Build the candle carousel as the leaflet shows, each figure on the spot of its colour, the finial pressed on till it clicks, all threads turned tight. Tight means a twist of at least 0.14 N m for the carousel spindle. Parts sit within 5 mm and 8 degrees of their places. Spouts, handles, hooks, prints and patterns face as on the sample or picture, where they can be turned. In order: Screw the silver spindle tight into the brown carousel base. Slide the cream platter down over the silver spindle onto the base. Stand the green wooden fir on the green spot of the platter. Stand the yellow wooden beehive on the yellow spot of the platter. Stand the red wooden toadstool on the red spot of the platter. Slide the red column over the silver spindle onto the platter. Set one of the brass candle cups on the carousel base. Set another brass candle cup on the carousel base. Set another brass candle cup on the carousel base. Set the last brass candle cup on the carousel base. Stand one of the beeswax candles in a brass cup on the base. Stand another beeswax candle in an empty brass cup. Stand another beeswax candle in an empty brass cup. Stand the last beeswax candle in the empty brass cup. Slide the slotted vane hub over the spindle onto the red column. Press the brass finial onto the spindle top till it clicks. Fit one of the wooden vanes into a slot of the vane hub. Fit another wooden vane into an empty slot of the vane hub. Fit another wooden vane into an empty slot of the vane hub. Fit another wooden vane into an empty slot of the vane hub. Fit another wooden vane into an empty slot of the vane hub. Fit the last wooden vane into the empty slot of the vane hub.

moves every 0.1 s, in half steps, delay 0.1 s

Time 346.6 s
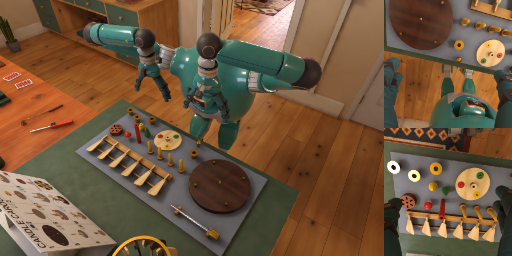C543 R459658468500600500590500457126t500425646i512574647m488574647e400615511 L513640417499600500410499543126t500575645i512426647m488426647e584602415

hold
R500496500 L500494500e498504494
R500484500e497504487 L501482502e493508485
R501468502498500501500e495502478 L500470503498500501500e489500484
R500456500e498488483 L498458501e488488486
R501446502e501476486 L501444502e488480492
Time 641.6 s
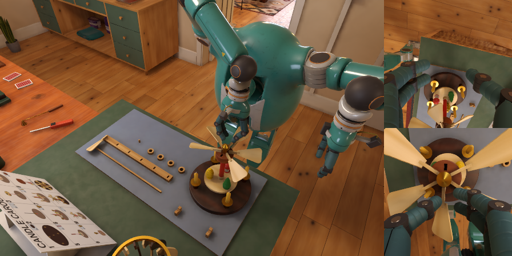C543 R530649394492599490418499557015t500483646i512515646m488516647e500561459 L590636358500600500457500410050t500534645i512467647m488467647e657597383

R493500496516502504500
R493502496516500504500
R494500497516500504500
R493500499513502504500
R494500497511502503500
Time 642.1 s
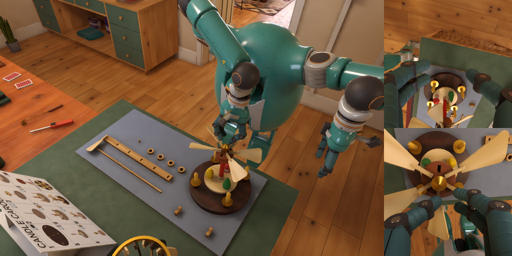C543 R528649394488599505419488557015t500483646i512515646m488516647e503566454 L590636358500600500457500410050t500534645i512467647m488467647e657597383

R496500499507500501500
hold
R500500500
hold
R500502500500502500500
R501504499500510500500
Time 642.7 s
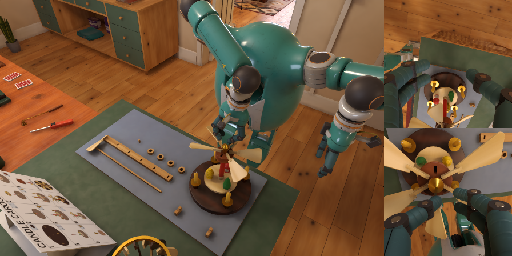C543 R527649394487599509419485557015t500483646i512515646m488516647e503568453 L590636358500600500457500410050t500534645i512467647m488467647e657597383

R503506500500518500500e514498497
R503508500500514500500
R503512500500506500500
R501518499
R499516499
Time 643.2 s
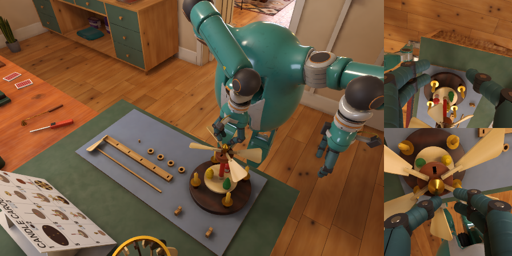C543 R528651394488599510425485565015t500484646i512515646m488516647e505568452 L590636358500600500457500410050t500534645i512467647m488467647e657596383

R500518500t500499500
R499518501
R499516501501500501500
Rt500496501
hold
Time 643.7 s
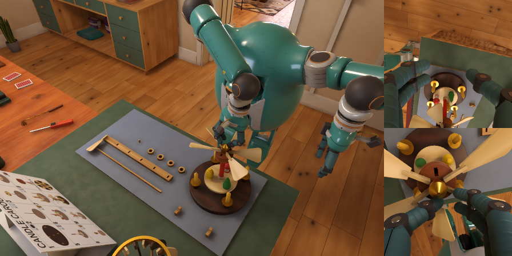C543 R528654394489599510425485565013t500485644i512515646m488516647e505569451 L590636358500600500457500410050t500534645i512467647m488467647e657597383

Rt500495502
hold
R497504500t500495502
R496494501t500495502
R496482504t500495502
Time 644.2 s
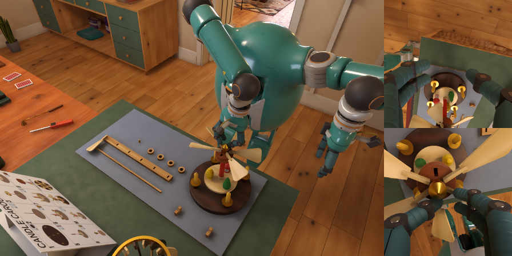C543 R528653394488599510425485565016t500482645i512515646m488516647e505569451 L590637358500600500457500410050t500534645i512467647m488467647e657597383

R497464503
R494452503500496500500t500498500i500504500m500503500
R465466516499472499500t500500499
R432488529499448499500
R411510539499434499500e416480546
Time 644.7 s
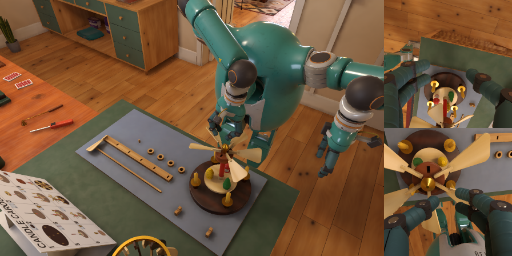C543 R520645397487599507414485548021t500480646i512519646m488518647e497564458 L590636358500600500457500410050t500534645i512467647m488467647e658596383

R406524542497426497500e410492552
R407532541499426496500e406506553
R409534539500428497500
R407540541501428499500
R406538539500426497500
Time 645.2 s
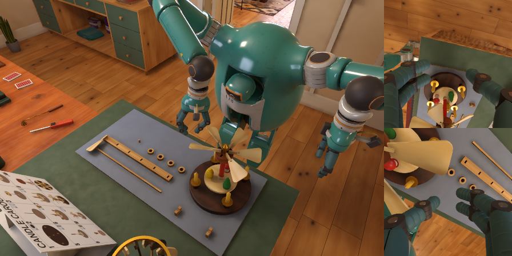C543 R494654408488599497402488482022t500480645i512519646m488519647e471567473 L590636358500600500457500410050t500534645i512467647m488467647e657597383

R407538541501426496500e420538562
R408538539501428496500e431536564
R407540538500428497500
R408538536500428497500
R408540539500428497500
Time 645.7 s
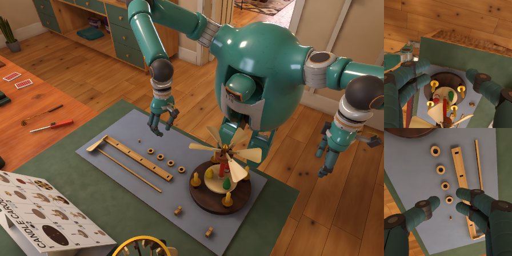C543 R469665420496600492436492424022t500480645i512519646m488519647e452578491 L590636358500600500457500410050t500534645i512467647m488467647e658597383

R407538538500426497500e460544558
R407538538500426500500e469540548
R408538536501426501500e476536538
R406538536501426501500
R407542538504426501500
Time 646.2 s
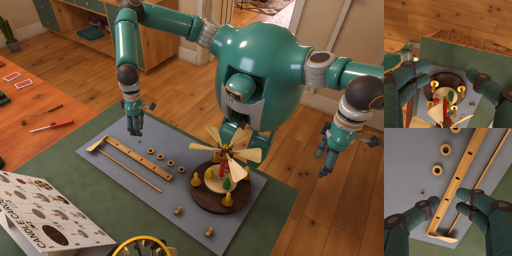C543 R445674429502600493493493400022t500480645i512519646m488519647e444588502 L590636358500600500457500410050t500534645i512467647m488467647e658597383

R408538536503426503500
R408538536501426501500
R407540538501428501500e490532502
R406540536503426503500
R411538533503428503500
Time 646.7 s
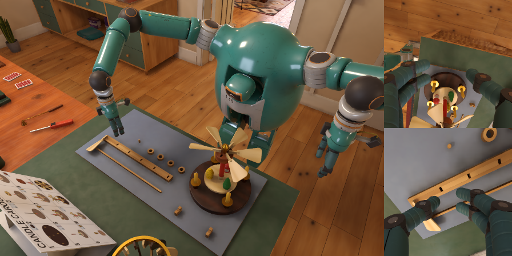C543 R417687442505600500563497423022t500480645i512519646m488519647e439600506 L590636358500600500457500410050t500534645i512467647m488467647e657597383

R418534532503434503500
R437528528501448501500
R458518517500464503500
R479508507500482503500
hold
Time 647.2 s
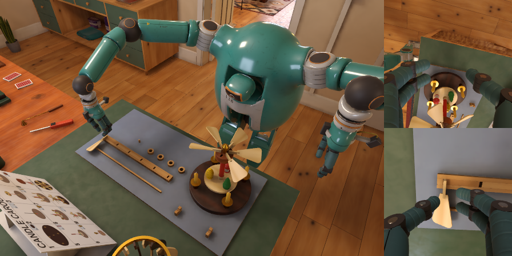C543 R402693448504600503589498454022t500480645i512519646m488519647e438608505 L590636358500600500457500410050t500534645i512467647m488467647e657597383

hold
hold
R500518500m500499500
R501536499t500504499i500498499m500497499
R501542499t500502500i500498500m500499500e500516483
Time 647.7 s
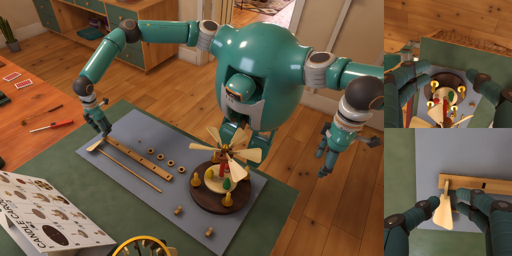C543 R403697448503600504589499455020t500481645i512519646m488518647e438610504 L590636358500600500457500410050t500534645i512467647m488467647e657597383

R500538500t500503499i500498499m500497499
R500528500500502500500t500499500i500499500m500500501
R501522501
R500510500t500499501i500500501m500501500
hold
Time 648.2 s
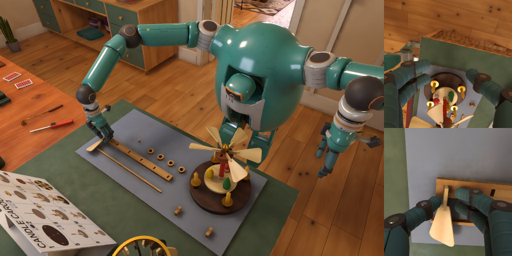C543 R403704448504600504589499454018t500482645i512517646m488517647e438613502 L590636358500600500457500410050t500534645i512467647m488467647e657597383

hold
Rt500505500i500495500m500495500
hold
Rt500505500i500495500
Rt500500499i500495500m500495500
Ri500495500m500495500
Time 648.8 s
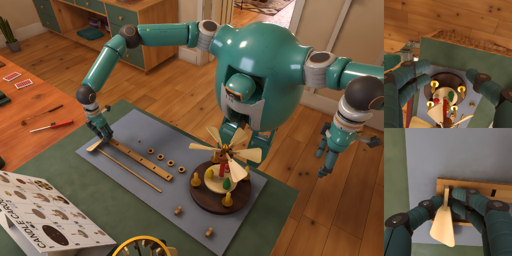C543 R402704448503600504589499454011t500484646i512513647m488512647e438613502 L590636358500600500457500410050t500534645i512467647m488467647e657597383

Ri500495500m500495500
Ri500495500m500495500
Ri500499500m500499500
Rt500505498i500498498m500497498
Rt500508498i500497498m500496498
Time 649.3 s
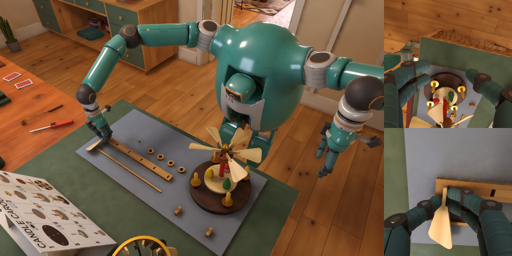C543 R403704448504600504589499454007t500483645i512507647m488508647e438613502 L590636358500600500457500410050t500534645i512467647m488467647e657597383

Rt500505499i500498499m500497499
Rt500505499i500497499m500496498
Rt500505498m500494497
Rt500506498i500496498
Rt500507497i500495498m500493497
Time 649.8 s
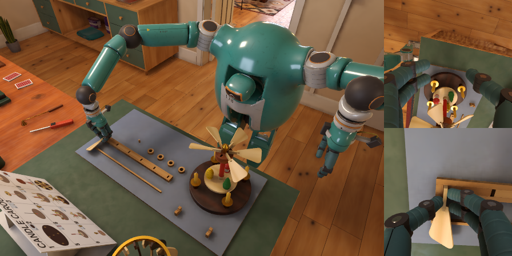C543 R403704448504600504589499454005t500485645i512506646m488508646e438613502 L590636358500600500457500410050t500534645i512467647m488467647e657597383

R500496500
R500488500
R500472500
R503452500
R518442493
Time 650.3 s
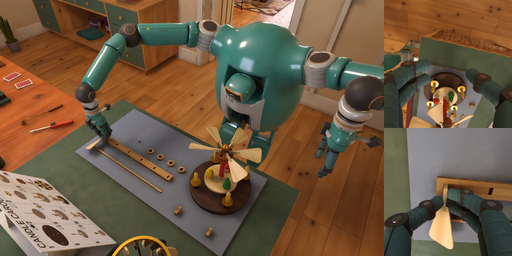C543 R403701448504600504589499454004t500486645i512506646m488507646e438611503 L590636358500600500457500410050t500534645i512467647m488467647e657597383

R544446475
R565452463e507462496
R579456457e508462489
R583458455500502500500e508468486
R583460455e510472482
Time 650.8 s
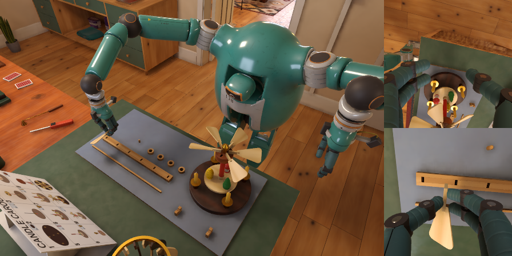C543 R418685439503600503589499454004t500486645i512506646m488507646e440600503 L590636358500600500457500410050t500534645i512467647m488467647e657597383

R583456452499502499500e511472477
R583456452500502497500e512474473
R584458454501502499500e515476467
R582456454500502500500e517476466
R582456454499502499500e519474463
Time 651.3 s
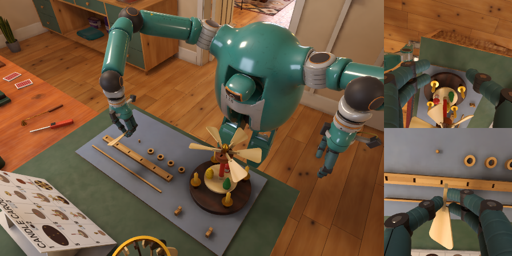C543 R441673426503600503588499452004t500486645i512506646m488507646e444592495 L590636358500600500457500410050t500534645i512467647m488467647e658596383

R583462455e521478459
R582456454499502499500e525476457
R582458454e528478454
R582456454499502499500e531478452
R582460454e533480452
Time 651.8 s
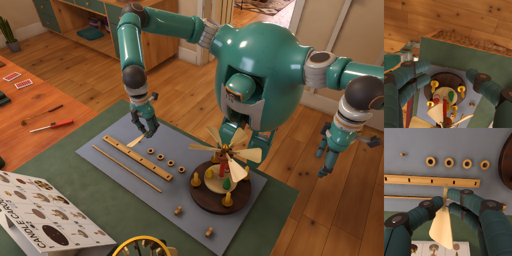C543 R464662413504600502587497450004t500486645i512506646m488507646e451586483 L590636358500600500457500410050t500534645i512467647m488467647e657597383

R582458454500502500500e540478447
R584456454500502500500e545478449
R584460454499502499500e548480449
R583460452499502499500
R583464452
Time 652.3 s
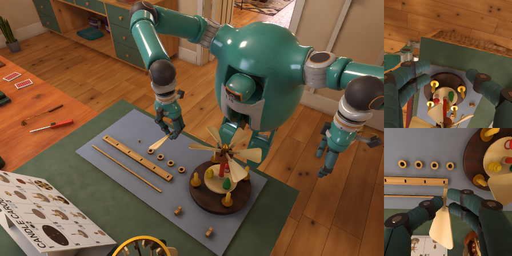C543 R487650400504600501586497448004t500486645i512506646m488507646e464581468 L590636358500600500457500410050t500534645i512467647m488467647e657597383

R584472451497502500500
R589476450e566492447
R590480448500502500500e576494445
R584490451500504500500e573504448
R580504455e567514454
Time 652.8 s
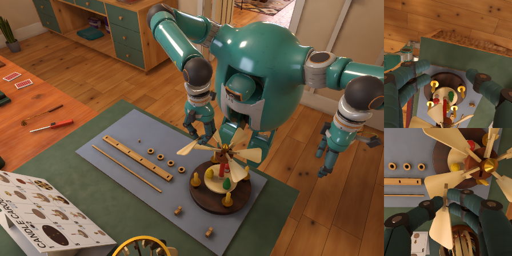C543 R510643386504600501585497447004t500486645i512506646m488507646e482580453 L590637358500600500457500410050t500534645i512467647m488467647e657597383

R562514465
R531532483
R508530494t500507497
R499514499
R497502500497500500500
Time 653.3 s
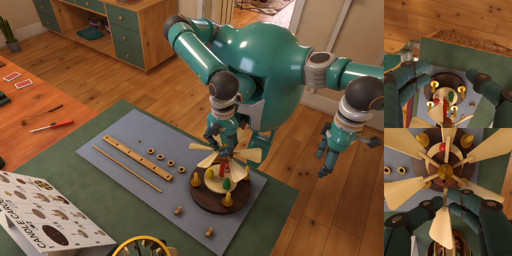C543 R521648380504600500584496446004t500486645i512506646m488507646e489584448 L590636358500600500456500410050t500534645i512467647m488467647e657597383

hold
R500500500500500500500
R501506501501500501500
R504518507506498506500
R504522507506498506500
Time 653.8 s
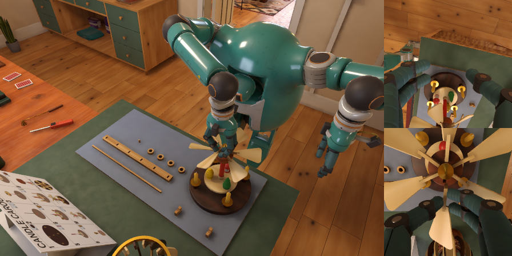C543 R521649380503600500584497446004t500486645i512506646m488507646e490584448 L590636358500600500457500410050t500534645i512467647m488467647e657597383

R504520504504498504500
R501516501
R500514500
R500512500497500503500
R501510501496500504500
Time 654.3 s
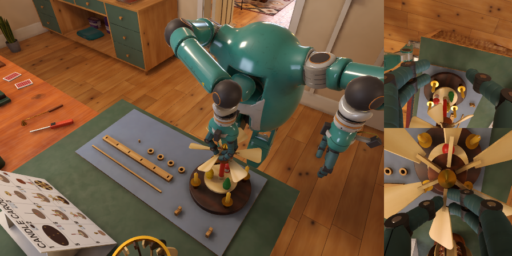C543 R522654381500600503585501447004t500486645i512506646m488507646e490586446 L590636358500600500457500410050t500534645i512467647m488467647e657597383

R501508501496500504500
R501508501496500504500t500508497i500494498
R500506500494500503500t500509497m500492497
Re501490504
R500504503500500500500
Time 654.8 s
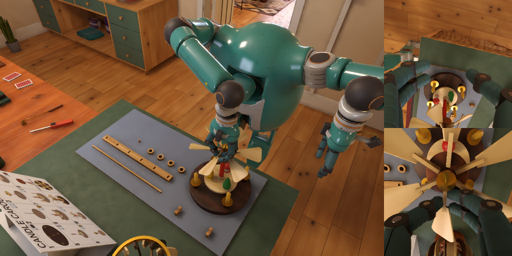C543 R522656381497600498585502447003t500486644i512505646m488508646e490584447 L590636358500600500457500410050t500534645i512467647m488467647e657597383

R501502501
hold
hold
Rt500504498i500497498m500496498
R500498500t500499500i500499500m500499500
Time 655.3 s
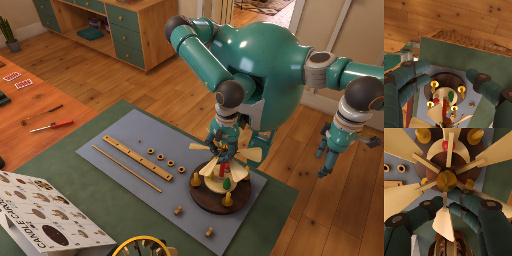C543 R522656381497600499585502447003t500486645i512506646m488508647e491584447 L590637358500600500457500410050t500534645i512467647m488467647e657597383

R499498501t500498500i500502500m500502500
R499494501t500498500i500503500m500503500
R499486501t500497500i500504500m500504500
R500476500
R501472499t500499500i500506500m500505500
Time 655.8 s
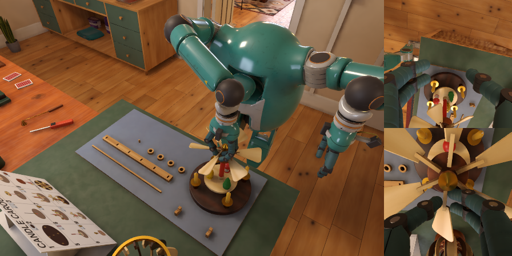C543 R522653381497600499585502447010t500483645i512509646m488511647e490583448 L590636358500600500457500410050t500534645i512467647m488467647e657597383

R504476499499502496500t500502501i500506501
R507486501497506492500t500501501
R510496504494510489500m500502500
R510500504493510487500
R510500504494510486500i500501500
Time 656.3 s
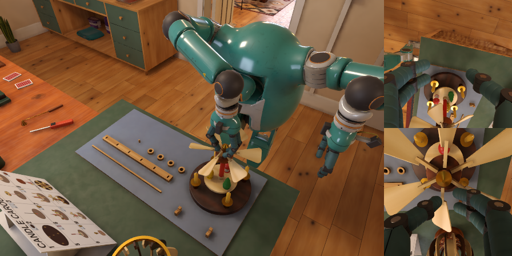C543 R523649381502600496582496444015t500483646i512515647m488515647e488581450 L590636358500600500457500410050t500534645i512467647m488467647e657597383

R510500504494510486500
R509500503494508489500
R504500501496506493500
hold
hold
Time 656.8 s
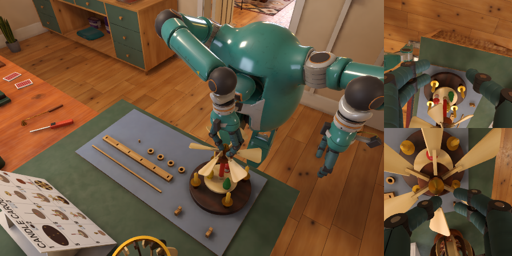C543 R526649382512599490576484438016t500483646i512516647m488516647e483581453 L590636358500600500457500410050t500534645i512467647m488467647e657597383

R500506497
R497510494500502500500
R497514497
R497512500500502500500e503496500
R499514501e501500499
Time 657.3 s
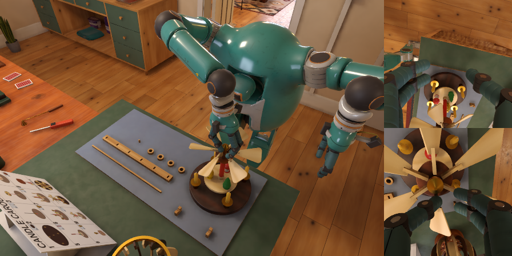C543 R525651381512599490576484437015t500484645i512516647m488516647e483582452 L590636358500600500457500410050t500534645i512467647m488467647e657597383

R500518500e500506497
R500520500t500497501
R499520501
Rt500495502
R500510500t500494502
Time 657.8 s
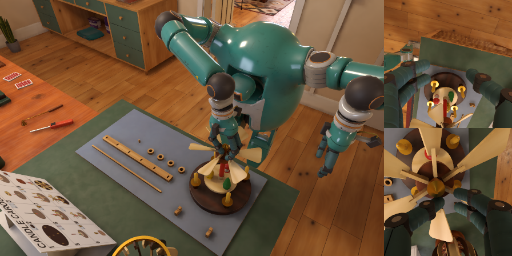C543 R525653381512599490575484436012t500487644i512516647m488516647e483583452 L590636358500600500457500410050t500534645i512467647m488467647e657597383

Rt500493503
Rt500492503
Rt500492503
Rt500491503
R501502499
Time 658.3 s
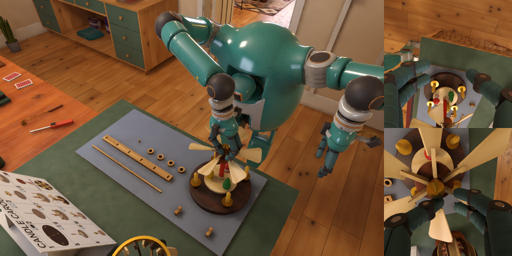C543 R526653381512599489575484436013t500486644i512516647m488516647e483583452 L590636358500600500457500410050t500534645i512467647m488467647e657597383

R503494497t500486503i500504500m500504500
R500482494501500501500t500477502i500513500m500512500
R491474492503500503500t500475500i500515500m500514500
R472480483507502510500t500491499i500511500m500511500
R454492475511504514500t500502499
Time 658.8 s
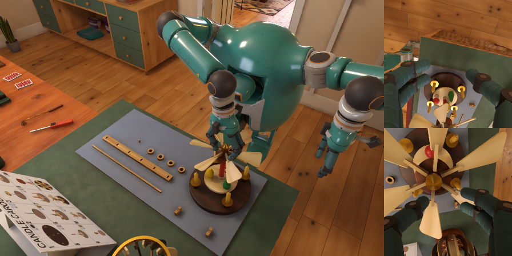C543 R523649379508599493575489435051t500460646i512529647m488528647e486582450 L590636358500600500457500410050t500534645i512467647m488467647e657596383

R454500472511504514500t500507499
R463500478510504513500
R480500489t500503500
R494500497
Rt500501500
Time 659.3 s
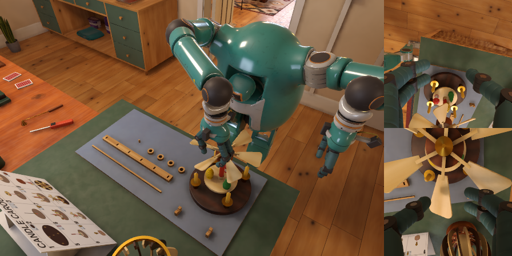C543 R515649375500600500574500433046t500468646i512531647m488531647e491586446 L590636358500600500457500410050t500534645i512467647m488467647e657596383

hold
R500500500501502501500
R493500504501516501500e499492504
R489504511501526499500e490486510
R490518510501520499500e487500504
R494532506500510500500e490510499
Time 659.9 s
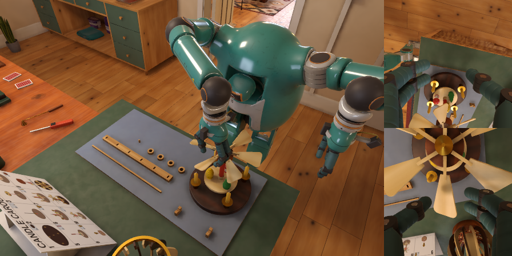C543 R513649376500600500565500424045t500468646i512531647m488531647e490585447 L590636358500600500457500410050t500534645i512467647m488467647e657597383

R499542501e493514496
R500536497500498500500
R504526496500490500500
R507512493500484500500
R507504493500484500500
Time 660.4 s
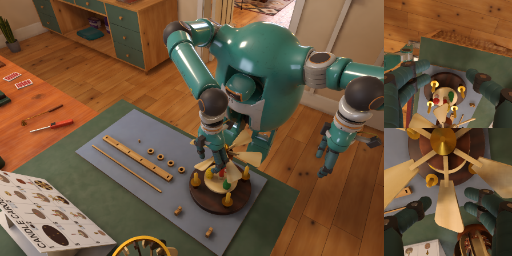C543 R513658376500600500567500426045t500468646i512531647m488531647e490589446 L590636358500600500457500410050t500534645i512467647m488467647e657597383

R506502494500486500500
R506500494500488500500
R507500496500488500500
R507500496500488500500
R506500494500488500500
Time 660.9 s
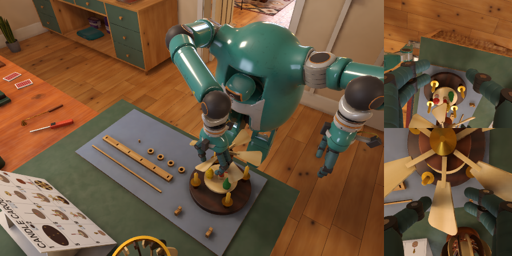C543 R515658375500600501576500435046t500468646i512531647m488531647e492590444 L590636358500600500457500410050t500534645i512467647m488467647e657597383

R504500496500490500500
R504500496500490500500
R507500496500488500500
R507500496500488500500
R507500496500488500500
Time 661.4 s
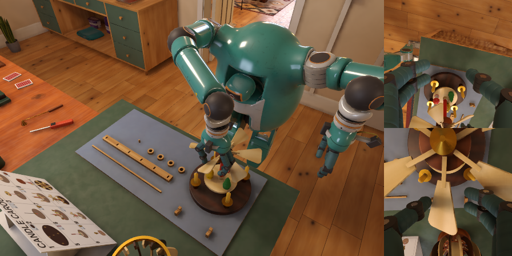C543 R517658373500600501583501444046t500468646i512531647m488531647e493592443 L590636358500600500457500410050t500534645i512467647m488467647e657597383

R506500497500490500500
R501500499500494500500
hold
hold
R497494503500508500500
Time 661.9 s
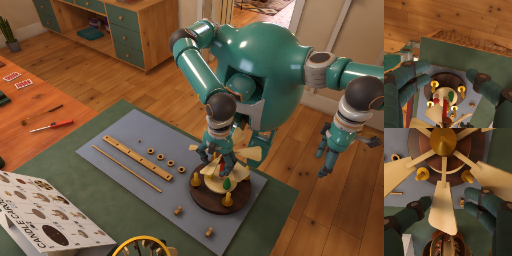C543 R517658373500600501586500449046t500468646i512531647m488531647e494592443 L590636358500600500457500410050t500534645i512467647m488467647e657597383

R493482504500514500500
R494460503500510500500e503474508
R496442504t500496500i500504500m500504500
R493442518499502501500t500493500i500507500m500507500
R485452538i500507500
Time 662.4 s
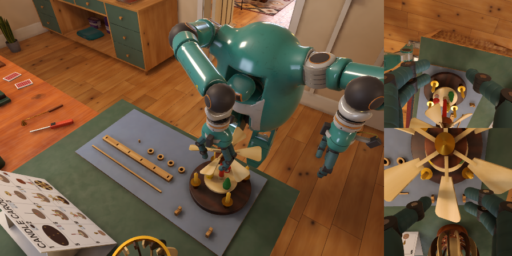C543 R516649374500600501582500443049t500466646i512532647m488532647e493585446 L590636358500600500457500410050t500534645i512467647m488467647e657597383

R471466564500502500500
R461476585501504499500e426450567
R459482594501504499500e427454574
R460484595501504499500e430464577
R461486594501504499500e439470577
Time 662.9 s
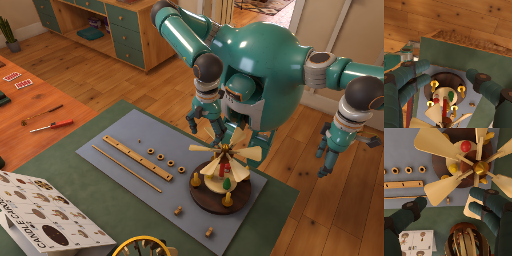C543 R507640394500600500580500441059t500461646i512538647m488537647e474573464 L590636358500600500457500410050t500534645i512467647m488467647e658596383

R460486595503504500500
R460480595501504501500
R460482592500504500500
R461484588501504499500e458488585
R466486581503504500500e470492580
